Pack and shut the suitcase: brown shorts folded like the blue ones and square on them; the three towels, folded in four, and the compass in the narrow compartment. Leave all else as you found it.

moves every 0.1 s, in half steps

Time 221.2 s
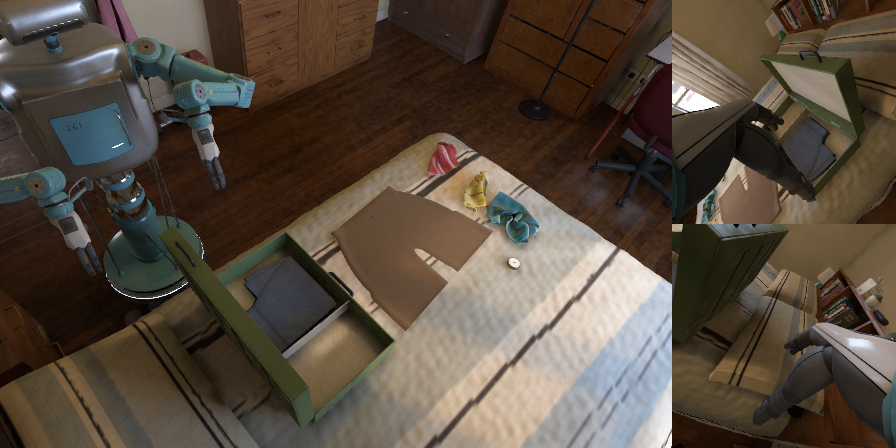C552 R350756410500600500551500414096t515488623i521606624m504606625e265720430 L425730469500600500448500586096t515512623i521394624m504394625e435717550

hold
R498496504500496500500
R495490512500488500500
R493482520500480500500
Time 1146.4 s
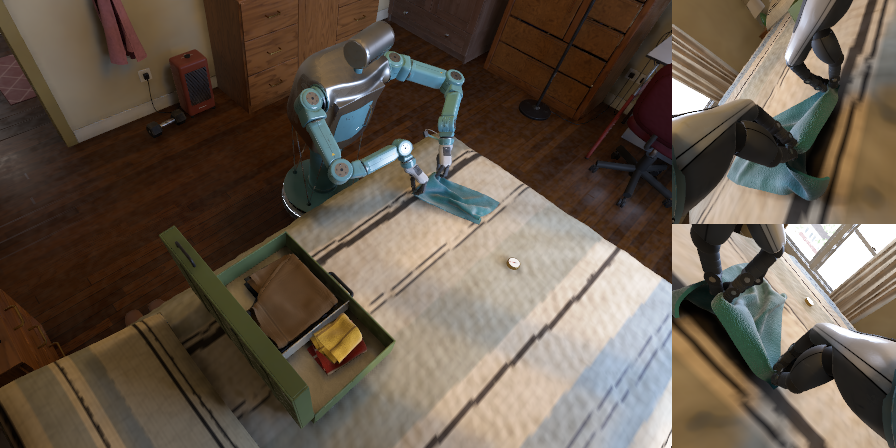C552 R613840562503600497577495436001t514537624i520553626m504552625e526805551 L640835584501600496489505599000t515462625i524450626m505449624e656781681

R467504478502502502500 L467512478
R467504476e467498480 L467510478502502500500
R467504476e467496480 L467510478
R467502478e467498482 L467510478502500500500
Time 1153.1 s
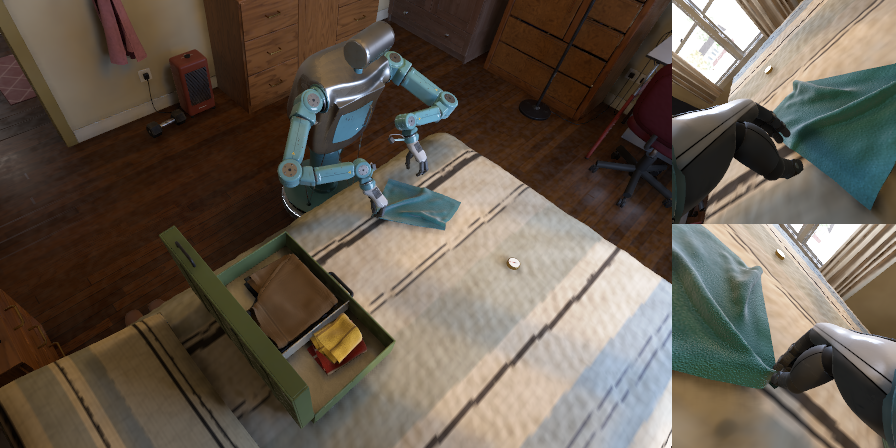C552 R568844532500600500571500430001t514537624i520553626m504552625e477799538 L609828581501600499425501566040t515480624i521425625m504425625e644789647

L458528508500484498500e476500463
L457528510500484500500e476496463
L457530510500482500500e474496463
L460530508500482500500e470496462
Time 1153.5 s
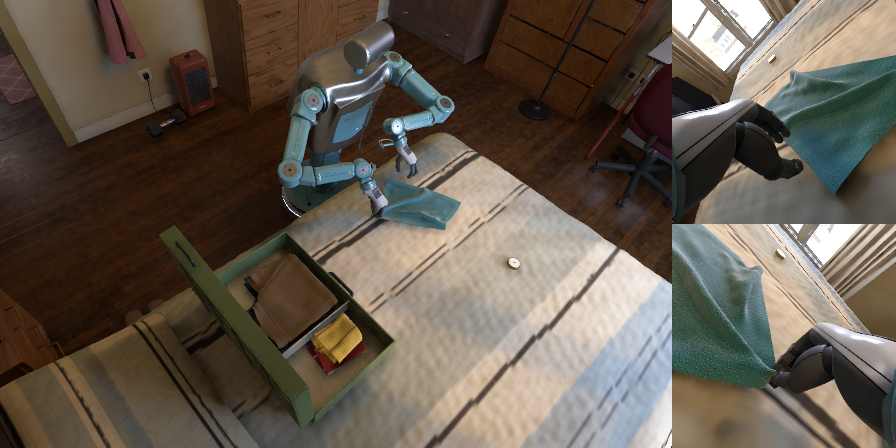C552 R568844532500600500571500430001t514537624i520553626m504552625e477799538 L601834583501600499419502558040t515480624i521425625m504425625e638789640

L460530506500484500500e470498464
L462530506500486500500e470500466
L468526506500488500500e471500471
L476518505500490500500e479500479
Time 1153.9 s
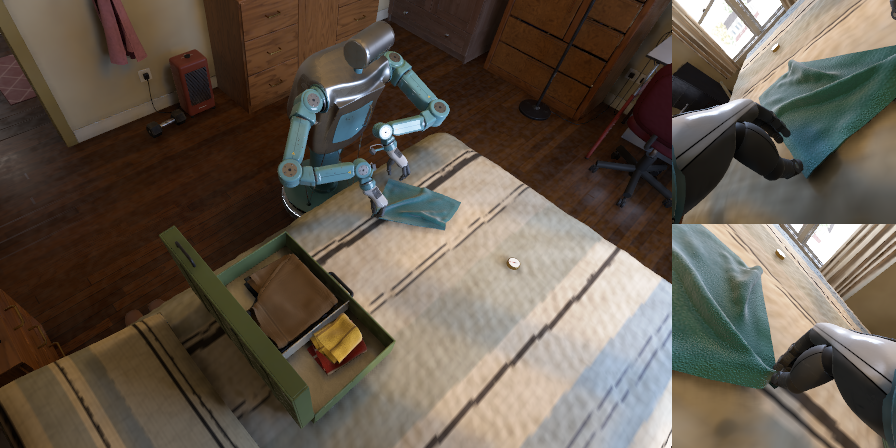C552 R568844532500600500571500430001t514537624i520553626m504552625e477799538 L592840585502600499412502547040t515480624i521425625m504425625e632789632

L486510503
hold
hold
hold
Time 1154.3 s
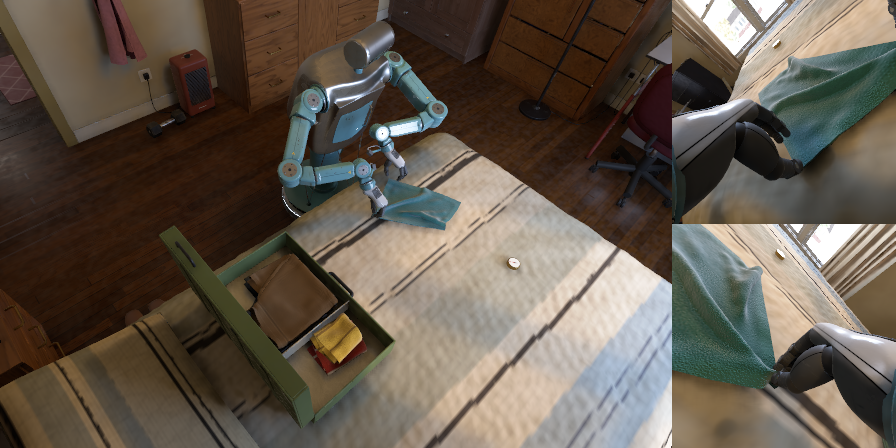C552 R568844532500600500571500430001t514537624i520553626m504552625e477799538 L590842585502600499411502545040t515480624i521425625m504425625e630789631

L498510500e496498496
L496520500500500498500e492496494
L496526500498498496500e490498492
L496524500e490498492
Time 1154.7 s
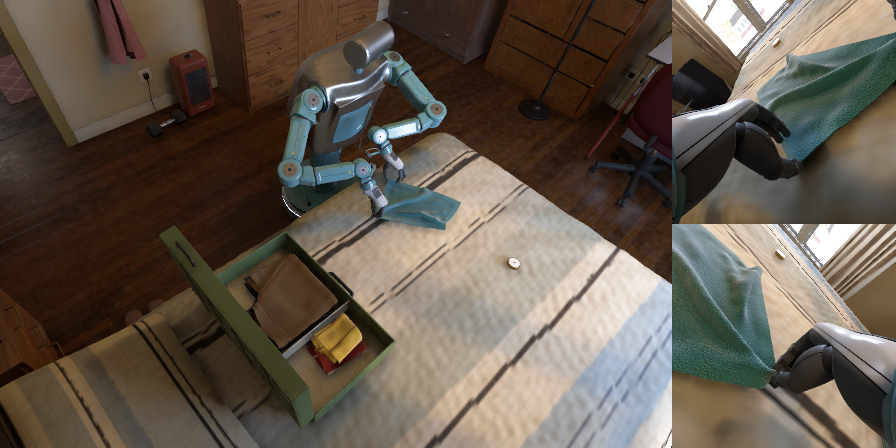C552 R568844532500600500571500430001t514537624i520553626m504552625e477798538 L589845585503600498411504545040t515480624i521425625m504425625e629789630

L496524500498498498500e490504494
L496522500
L496516500500500498500
hold
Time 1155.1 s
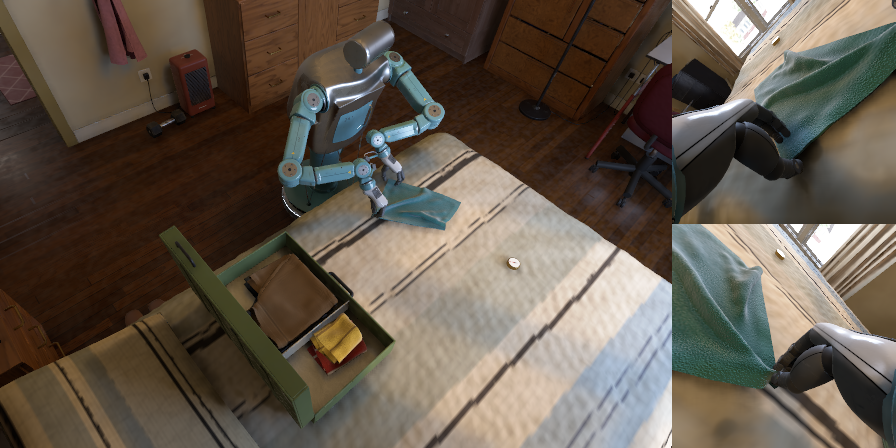C552 R568844532500600500571500430001t514537624i520553626m504552625e477798538 L589850585505600498410505544040t515480624i521425625m504425625e627790629

hold
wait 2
Lt500497500i500502500m500502500
Lt500495500i500505500m500504500
Lt500495500
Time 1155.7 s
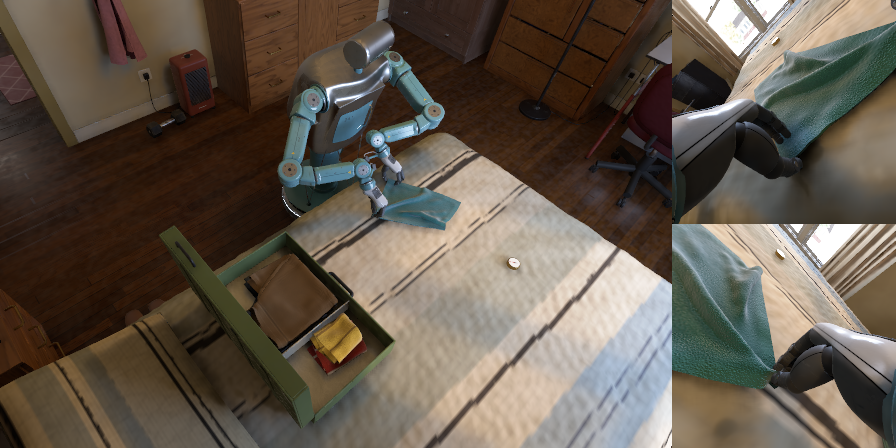C552 R568844532500600500571500430001t514537624i520553626m504552625e477798538 L589850585505600498410505544034t516477624i521428625m504428625e627790629

Lt500496500i500505500m500504500
Lt500496500i500505500m500504500
Lt500496500i500505500m500504500
L500502500t499496500i500505500m500504500
